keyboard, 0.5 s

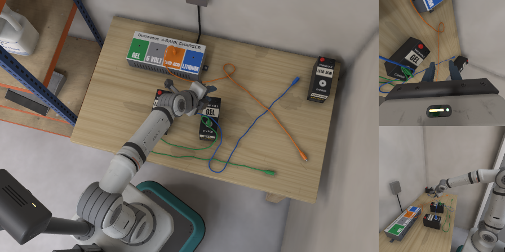R -3 1323 497, 52 73 43, 44 -67 60, 34. Base. Camera 1538, -5 96 28, 100 6 0

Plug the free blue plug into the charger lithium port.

> d111 f37 w36 i16 e20 j14
